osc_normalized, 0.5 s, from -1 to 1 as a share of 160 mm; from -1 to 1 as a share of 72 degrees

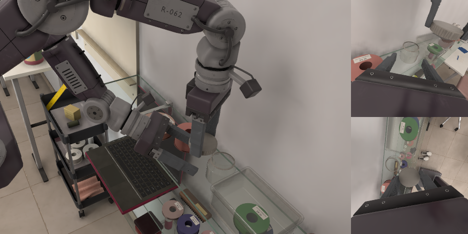R 490 -367 159, 0 0 -100, -89 -46 0, 59. L 516 -319 55, 63 -66 -41, -72 -69 -1, 79. Camera 137 -739 615, 47 63 -61, 83 -55 6

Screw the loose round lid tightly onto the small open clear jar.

[-0.004, 0.002, -0.002, 0.000, 0.000, 0.000, 0.10, 0.104, -0.105, -0.065, -0.001, -0.002, 0.000, -0.44]
